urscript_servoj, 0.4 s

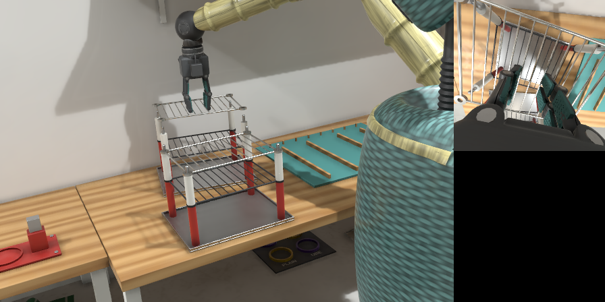R joints 137 0 33 71 -23 -72 54, 851 36 243, 0 1 -100, -36 -93 -1, 42. Torso joints 531. Base. Camera -430 775 651, 78 -51 -36, -57 -82 -8
servoj([2.3881, 0.0053, 0.5756, 1.2381, -0.4009, -1.2597, 0.9403])
rq_move(160)
set_torso([0.531])
set_base([0.000, 0.000, 0.0000])

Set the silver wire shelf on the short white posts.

servoj([2.3805, 0.0026, 0.5647, 1.2645, -0.4068, -1.2181, 0.9455])
rq_move(183)
set_base([0.000, 0.000, -0.0005])
